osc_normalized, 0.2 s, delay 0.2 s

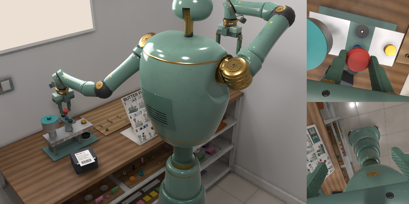R 347 26 582, 0 0 -100, 0 -100 0, 110. L -300 630 243, 0 11 -99, 100 -1 0, 38. Base. Camera -934 -829 1113, 58 65 -48, 73 -68 -3

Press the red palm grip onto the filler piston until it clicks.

[-0.001, 0.002, 0.000, 0.000, 0.000, 0.000, -1.00, 0.000, 0.000, 0.000, 0.000, 0.000, 0.000, -0.09, 0.000, 0.000, 0.000]
